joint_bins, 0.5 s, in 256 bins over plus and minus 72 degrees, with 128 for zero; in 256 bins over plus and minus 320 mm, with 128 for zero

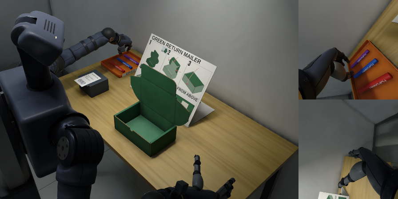R joints -30 26 63 141 69 -56 102, 378 -437 258, 85 52 3, 49 -77 -42, 96, tips 15 -12 123, 21 106 124, 4 106 125, -13 107 122, -28 104 102. L joints 40 53 -21 73 31 -59 2, 647 578 87, 11 39 -92, -98 -9 -16, 18, tips 15 -24 124, 15 -69 125, 6 -44 74, -10 -40 66, -22 -39 60. Torso joints 637. Base. Camera -94 -817 963, 43 66 -61, 84 -54 1

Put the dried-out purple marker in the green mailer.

128 128 128 128 128 128 128 255 128 128 128 128 128 128 128 128 128 128 128 128 128 128 128 152 111 116 93 114 131 116 48 128 128 128 128 128 128 128 128 128 128 128 128 128 128 128 128 128 128 128
